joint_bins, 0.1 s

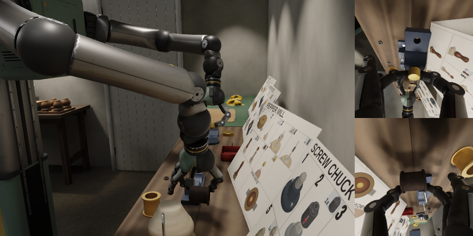R joints 69 35 -92 74 -57 8 -53, 577 -130 79, -2 43 -90, -100 0 3, 47, tips 0 -33 145, 23 78 145, 0 31 146, -23 79 144. L joints 76 38 -86 82 -68 9 -48, 591 135 183, 0 -42 -91, 100 -1 0, 16, tips 0 18 129, 23 -87 141, 0 -16 131, -23 -77 146. Torso joints 916. Base. Camera 676 -868 435, -20 96 -21, 98 19 -4

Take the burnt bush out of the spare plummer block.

128 124 126 118 129 132 123 64 128 128 128 128 128 128 128 128 128 128 128 128 128 128 128 128 128 128 128 3 128 128 128 128 128 128 128 128 128 128 128 128 128 128 128 128
